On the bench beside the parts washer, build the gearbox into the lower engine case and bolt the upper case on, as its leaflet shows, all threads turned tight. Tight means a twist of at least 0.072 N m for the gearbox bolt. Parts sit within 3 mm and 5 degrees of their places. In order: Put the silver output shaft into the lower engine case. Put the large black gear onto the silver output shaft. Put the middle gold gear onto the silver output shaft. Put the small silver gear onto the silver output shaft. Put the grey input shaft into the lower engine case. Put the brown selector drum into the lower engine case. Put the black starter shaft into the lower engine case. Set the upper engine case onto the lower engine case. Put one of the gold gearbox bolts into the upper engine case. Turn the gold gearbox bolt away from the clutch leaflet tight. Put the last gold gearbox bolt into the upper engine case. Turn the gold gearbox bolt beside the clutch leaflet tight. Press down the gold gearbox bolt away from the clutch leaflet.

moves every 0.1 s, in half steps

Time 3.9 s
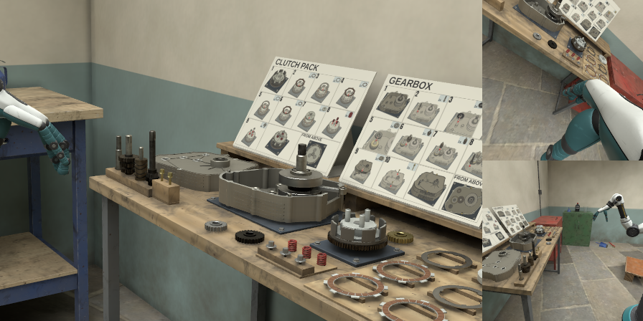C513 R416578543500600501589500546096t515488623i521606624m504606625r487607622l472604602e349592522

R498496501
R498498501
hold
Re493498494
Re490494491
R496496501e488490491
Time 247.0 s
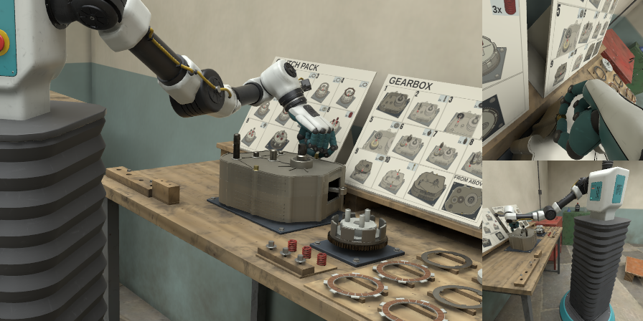C513 R553605693501600500582499443000t517536606i522556608m507545563r490543556l478542551e480559644

R499496498501462502500t501496501i498504500
R499496496500432502500t501496500i499504500
R499496496500412500500
R501496496500394500500t500500499i499503500m500499503r500499502l501500501
R499496498500382500500t500501500i499502500m500499506r500498503l500500503
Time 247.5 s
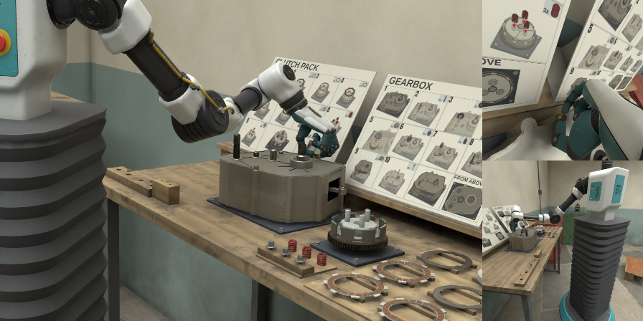C513 R554605692500600500600500499006t518532606i519561608m507545563r490541557l478541552e484570626

R500496500502376500500m500500506r500499505l501499503
R500496502502376500500m499500506r500500504
R500494502502388500500m499500505l500500502
R497494503502400500500m500499504r500500502l500500502
R497494503501408502500m500500502r500500502
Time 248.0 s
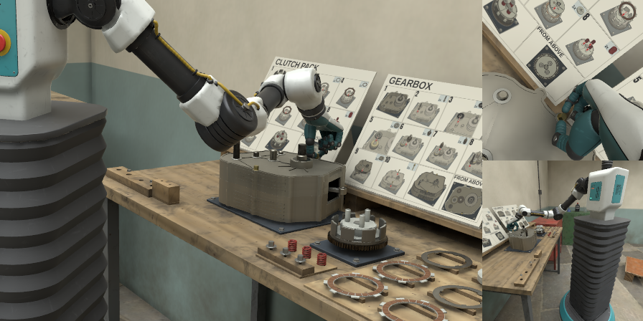C513 R554605693501600499555500584005t518532606i518562608m506543573r490540563l478540556e498565605

R498496501501414502500m500500501r500500502l500500502
R500496500501416502500m500500501r500500502
R500496500501432502500r500500502
R500494502502464500500l501500501
hold
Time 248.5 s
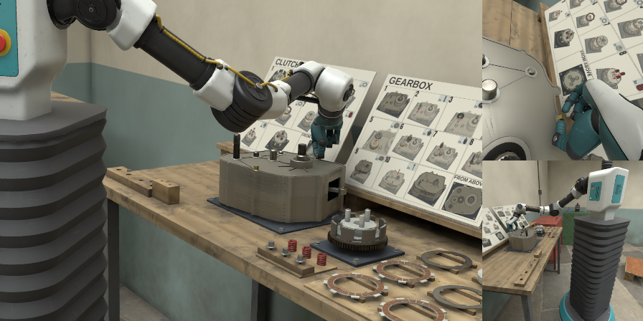C513 R554605693500600500497500600005t518532606i518562608m506543574r490540566l478540558e504557610

Rl501499501
hold
Rt500504500i500495500
hold
R496494499i501495500
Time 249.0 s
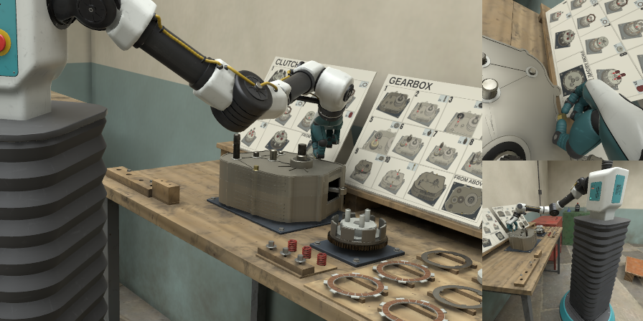C513 R554605693500600500496500600001t518535606i518559608m506543574r490540566l479539559e503557610

R496494499500504500500t500497500i501495500
R496496499500512500500t500503498i501494497m500500499r500500499
R497498497500538500500t501510494i502489493m500500497r500500497l500500498
R497498495500564500500t502516491i503485489
R495496495500578500500m500500497r500500497l501500497
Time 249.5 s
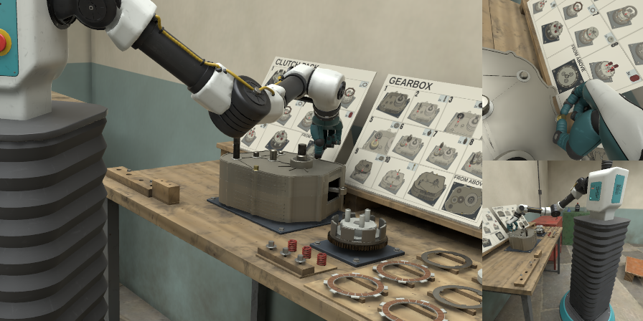C513 R554605693500600500521500598000t517535606i519557609m506543572r490540564l479539558e502560605

R495496497500586500500t502516491i503483489m500500497r500500497
R495496497500592500500m500500497r500500497l501501498
R495496497500600500500m500500497r500500497l500500498
R494496499498612500500
R494498499498620500500i503483488m500500497r500501497l500500498
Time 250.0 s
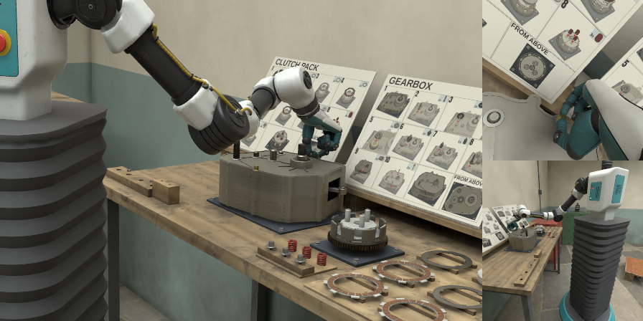C513 R554605693499600501586500550000t517536606i519557609m506543567r490540560l479540554e491570612

R494498500498624500500
R496496501498620500500m500500497l500501498
R496496501498608500500m500501498r499501498
R498496501498594500500
R498496501498570500500
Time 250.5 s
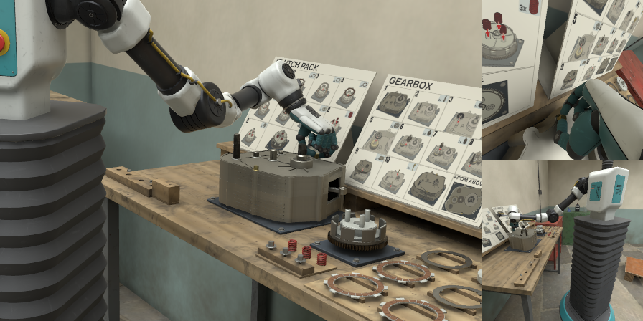C513 R554605692501600501591500458000t516535606i518557609m506544563r490541557l478541552e481563639

R498496501498538501500m500501499r500502499l500501499
R498496501500512502500
hold
hold
Rt503512494i503487492
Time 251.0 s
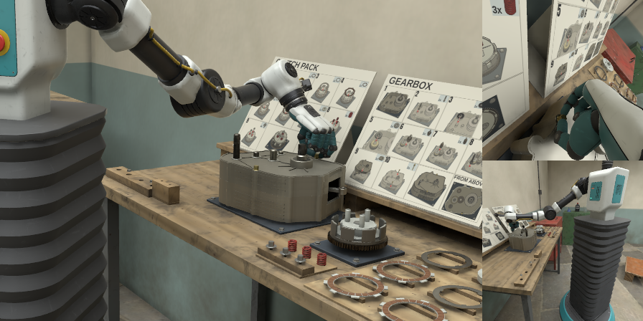C513 R553605692501600500582500443001t516535606i518557609m506545563r490543556l478542551e481559644

R496496499500494500500t501504498i501495498
R496496499500466500500t500499500i500501500
R498496500500434502500t500496502i500503500
R500496498500412502500t500496500i500504499
R501496496500396500500t500497500
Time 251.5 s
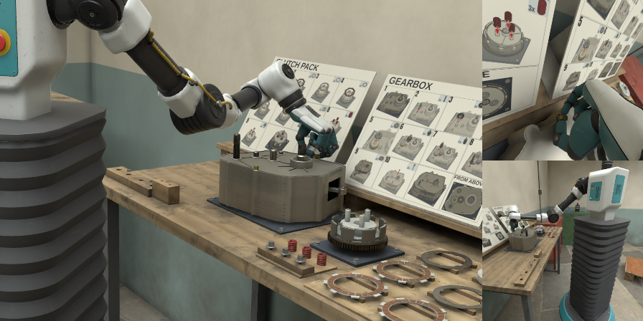C513 R554605693500600500598500478005t516532607i518560609m506545563r490543556l478542551e482567633

R499496498502382500500t500500499i499503499m500499505r500499502l500499501
R498496500501374502500t501501500i500501500m500499506r500498506l501498505
R500494500500376500500m500500506r500499504l500499504
R500496502502386500500m500500506l500499503
R500496502502398500500m500499505r500498504l500500502
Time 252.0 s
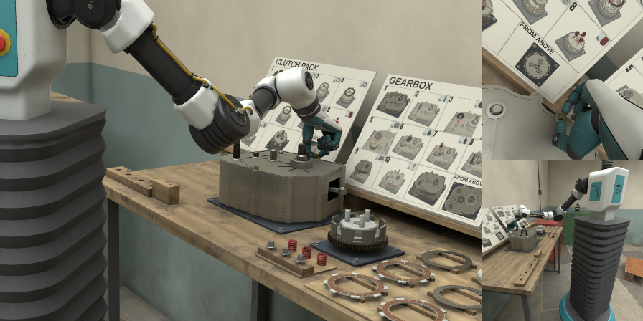C513 R554605693500600499569500572006t517532606i518562608m506544570r490541560l478540555e495567607

R498494501501406502500m500499504
R498494501501414502500l501500502
R500494502501418502500r500500502
R500496502502430500500l500500502
R498494500502460500500r500501501l500500502
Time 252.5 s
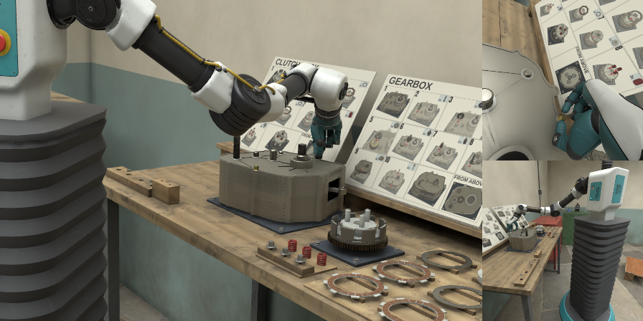C513 R554605693500600500502500600005t517532606i518562608m506543574r490539565l478539558e503558609

Rr500501501
R497496497500498502500
hold
hold
R498496500500504500500t500503500i500496500
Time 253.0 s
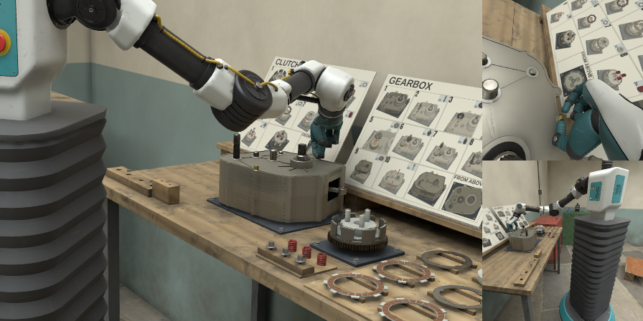C513 R554605693500600500496500600005t517532606i518562608m506543574r490540566l478540560e504557610

R498496500500510500500t500504500i500494500
R499496498500512498500t500504500i500494500
R499494498500518498500t500498500i501494500
R499496498500542500500t501501498i501496497
R497498497500568500500t501508495i502490493m500500498r500500497l501500498
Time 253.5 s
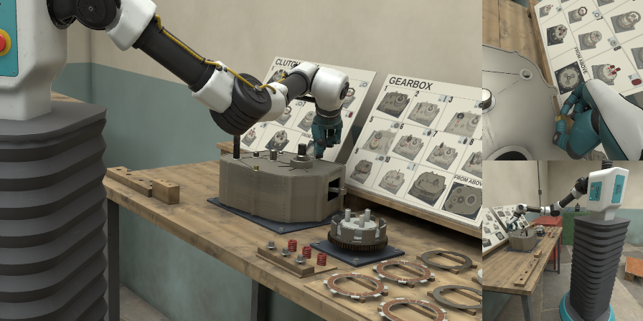C513 R554605694500600500513500599001t517534606i518557609m507543574r490540566l478540560e503559607

R495498495500582500500t502515491i503486489m500500497
R495496497500588500500t502515491i503485489m500500497r500500497l501500497
R495496497500594500500t502516492i504483489m500500497r500500497
R492496498500602498500m500500497r500500497l500500498
R494496500499614498500m500500497r500500497l500500498
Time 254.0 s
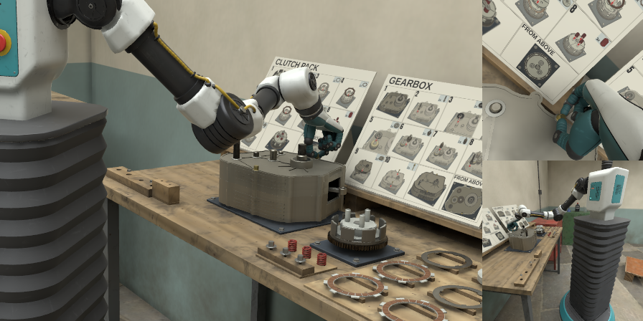C513 R554605693499600501573500568000t518535606i518557609m507543570r490540562l479540556e493569609

R494496500498620500500m500500497r500500497l500500498
R495496503498622500500
R495496503498612500500t502516491i504483488m500500497r500501497l500501498
R497496503498602500500
R497496503500590500500
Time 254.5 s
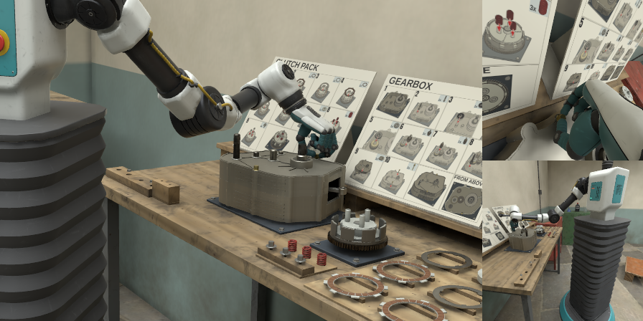C513 R554605692500600500594500467000t517535606i518557609m507543565r490541557l479541553e481565636

R499496504500560500500m500501498r499501499l500501498
R499496504500526502500
R499496504500506502500
Rm500501499r500502499
hold
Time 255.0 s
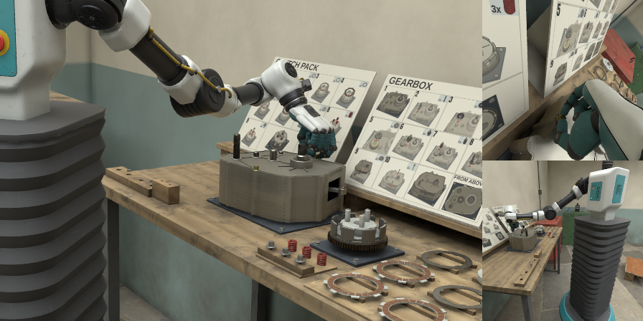C513 R553605692500600500582500443000t516535606i518557609m507544563r490542556l478542551e481559644

Rt502510495i502489493r500501500
R500496502t500502499i500498499m500499501r500499500
R498496501500486500500t500498500i500502500
R500496500500454500500t500496501i499504500r500499500
R499496498500426502500t501496500
R499496496500408502500t500497500
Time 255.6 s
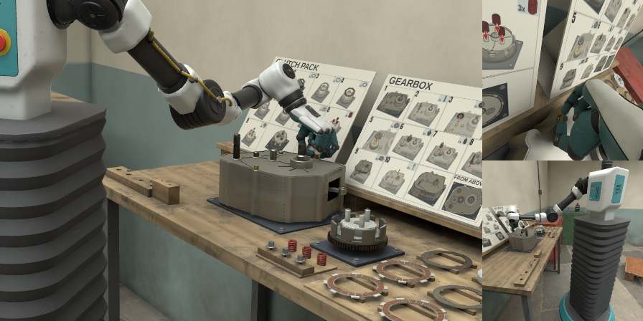C513 R554605693500600500594500467005t516532607i518560609m507544563r490542556l478542551e481565636

R499496496500392500500t501500499i500502499m500500503r500499503l500500502
R500496498502380500500t501501500m500500506r500499504l500499503
R500496500502374500500m500500506r500499507l501498506
R500494502502378500500m500500506l500499503
R498496501502390500500m500500505r500500504l500500502
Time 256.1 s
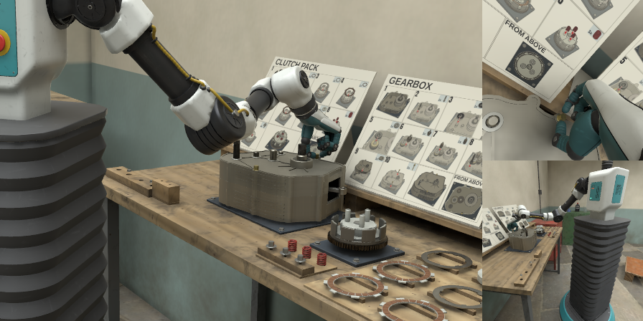C513 R554605693500600500584500554006t517532606i518562608m507544570r490540562l478540555e493569609

R498494501501400502500r500500502l500500502
R498494501501408502500r500500502
R500494502501414502500
R500496502501418502500l500500501
R500494502502438500500
